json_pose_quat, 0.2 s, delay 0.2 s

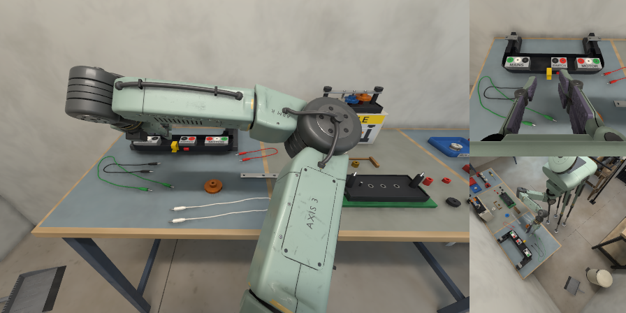R 713 215 167, 74 0 -67, 0 -100 0, 40. Base. Head 0 38. Camera 242 0 441, 79 0 -61, 0 -100 0
{"arm": {"position": [0.713, 0.215, 0.167], "rotation": [0.002, -0.914, 0.000, -0.405], "gripper": 0.040}, "base": [0.000, 0.000, 0.000], "head": [-0.001, 0.661]}

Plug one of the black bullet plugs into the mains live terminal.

{"arm": {"position": [0.715, 0.223, 0.167], "rotation": [0.050, -0.917, 0.139, -0.372]}}
